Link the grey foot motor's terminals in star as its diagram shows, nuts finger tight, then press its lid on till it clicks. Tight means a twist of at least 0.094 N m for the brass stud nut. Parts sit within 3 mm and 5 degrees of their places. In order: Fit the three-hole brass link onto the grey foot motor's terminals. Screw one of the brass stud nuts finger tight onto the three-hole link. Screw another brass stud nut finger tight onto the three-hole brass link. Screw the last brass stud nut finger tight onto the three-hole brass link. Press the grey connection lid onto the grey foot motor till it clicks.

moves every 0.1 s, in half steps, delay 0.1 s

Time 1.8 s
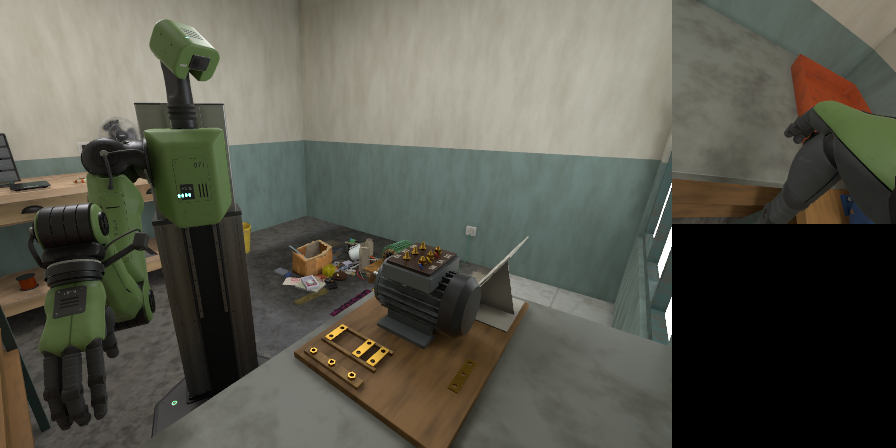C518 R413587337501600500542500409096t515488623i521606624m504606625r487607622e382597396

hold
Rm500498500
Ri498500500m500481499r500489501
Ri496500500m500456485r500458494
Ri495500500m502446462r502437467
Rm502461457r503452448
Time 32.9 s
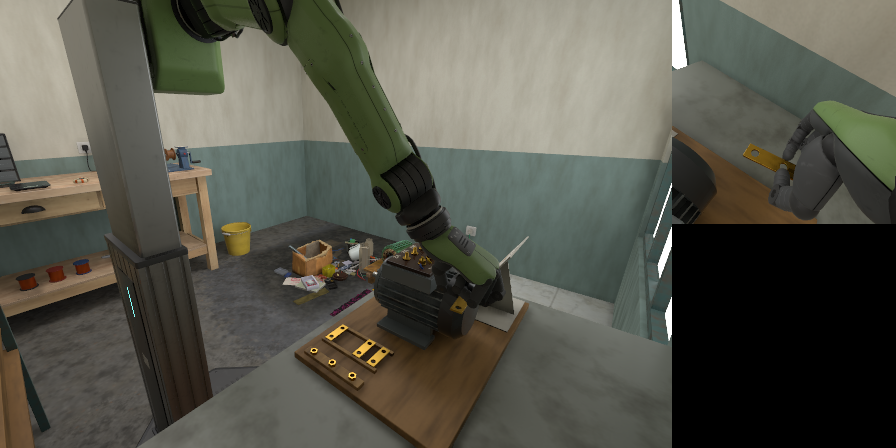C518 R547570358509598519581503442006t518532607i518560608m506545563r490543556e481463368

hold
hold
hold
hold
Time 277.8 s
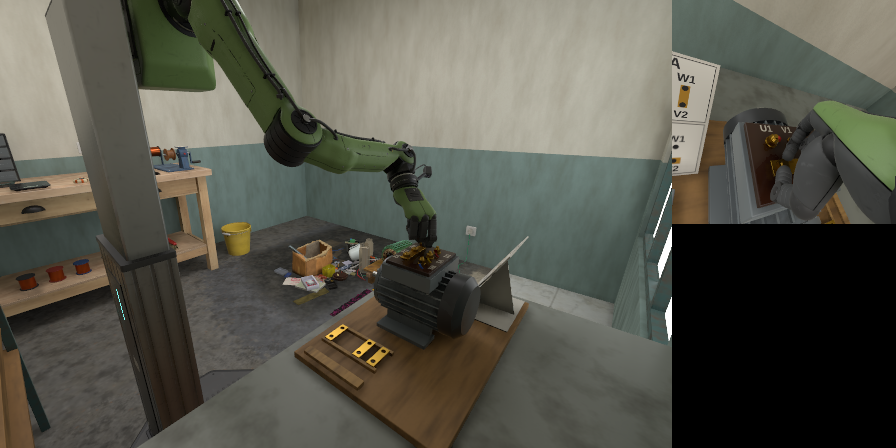C518 R545571414505600492506492400002t518535605i518559607m506545562r490543556e478509407

R502500504497562486500
R501500502495548487500
R501500502496534488500
R503500501498522492500t500502499i500496498
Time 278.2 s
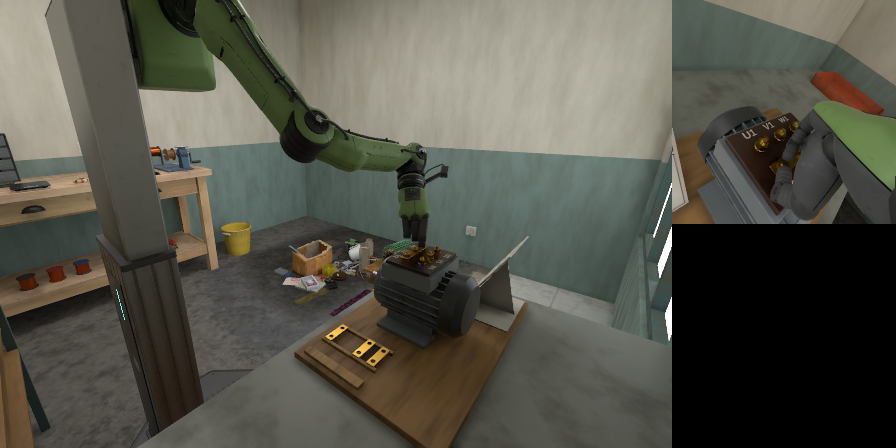C518 R545571414511599487471491405002t518535605i518559608m506545562r490543556e482509415

R503500501499512494500t500500499i500499500
R503500501501496502500t500498500i500501500
R500500500503476510500t500496501i500503500
R501498497504448516500t500496501i500504500
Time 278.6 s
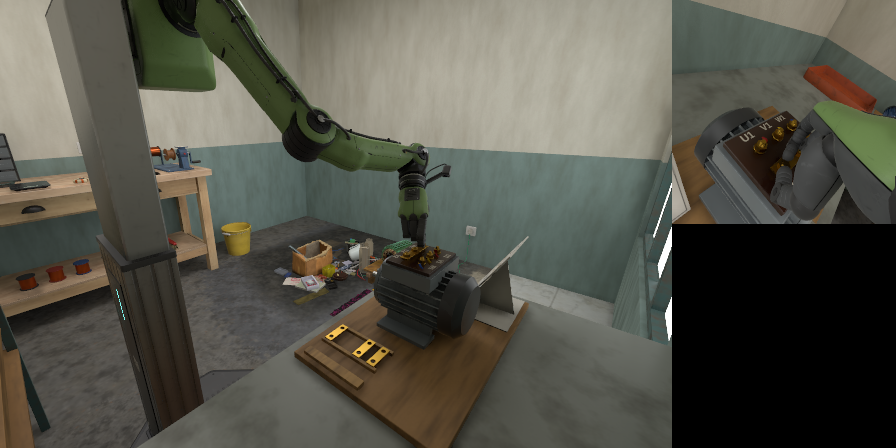C518 R545571414510599488474491404005t517533605i518560608m506545562r490543556e482509414

R500498496504420521500t500498500
R499496494502398517500t500499500i499502500m500499504r500499504
R498498496498386510500m500499506r500499505
R499498498496384504500m500500506r500499505
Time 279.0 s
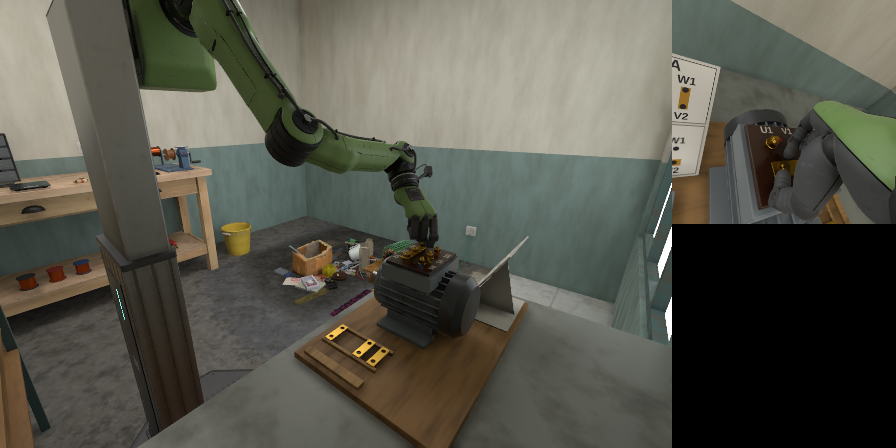C518 R545571414505600494539492408009t517530606i518563608m506544566r490542559e473508398

R502500499492382502500i500501500m500500506r500499505
R503500501486386503500t500504501i500495500m500500506r500499506
R501502502480392505500r500499504
R502502504474408506500t500504500i500495500
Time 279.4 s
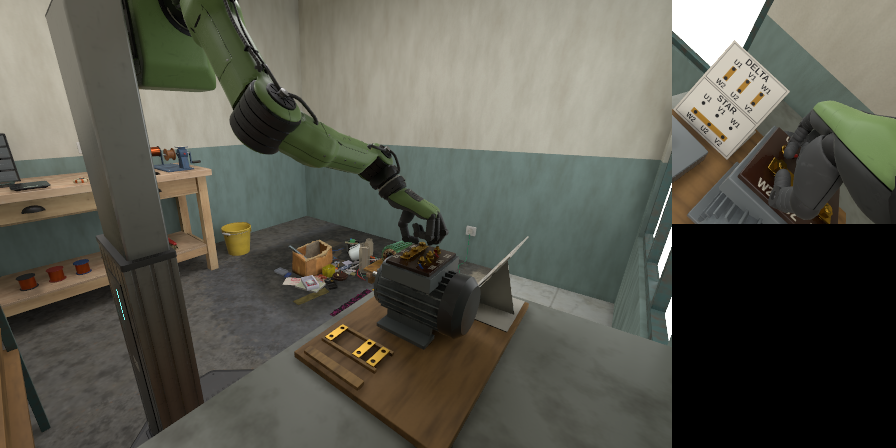C518 R545571413508599489593488466004t517533607i518560608m506544573r490540566e468498379

R501502502472424507500i501495500m500500501
R501502502471442506500t500502500i500499500
R501502502473458505500t500499499i500498498
R500502500482476505500t501500498i501496497m500500498r500500498
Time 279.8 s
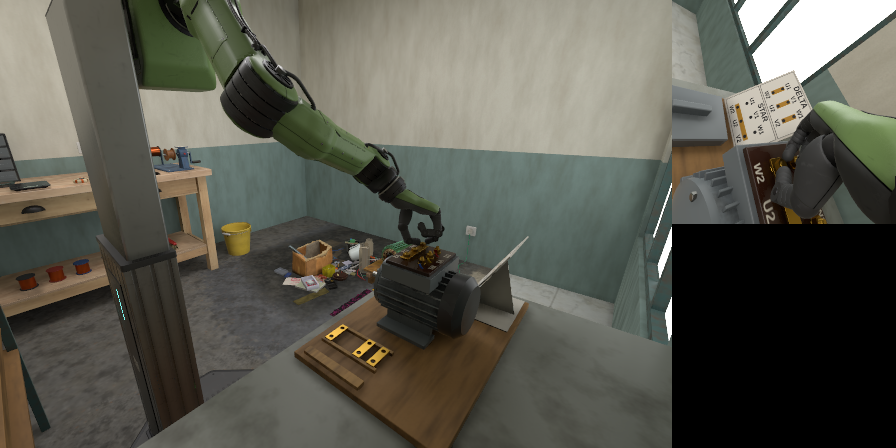C518 R546571413512596474599491512002t517535606i518559608m506544574r490540566e468494375

R500502500494494501500m500500497r500500497
R499500498504506500500t501503499i501495498m500500497r500500497
R497500499513516498500i501494498m500500497r500500497
R497502499521530496500t500504499m500500497r500500497
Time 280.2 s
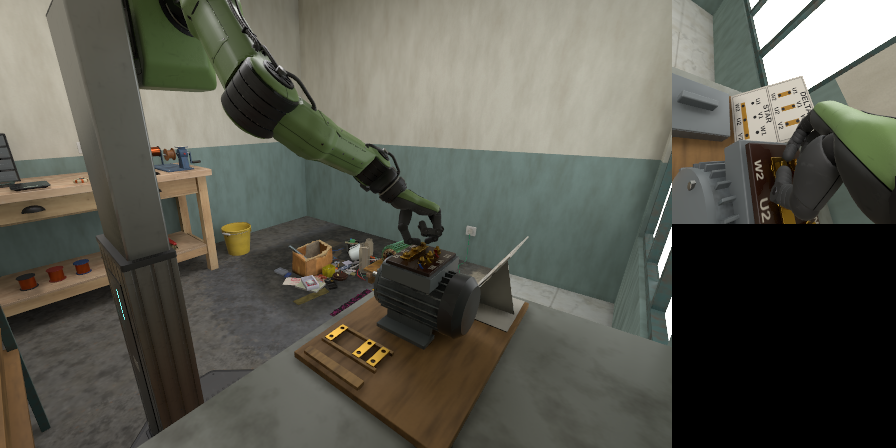C518 R546571413512596474599491512002t518534605i518559608m506544570r490540562e468494375

R497502499527544495500t500504498i501493497m500500497r500500497
R497502499529560494500m500500497r500500497
R497502499527572495500m500500497r500501497
R498502501522582495500m500500497
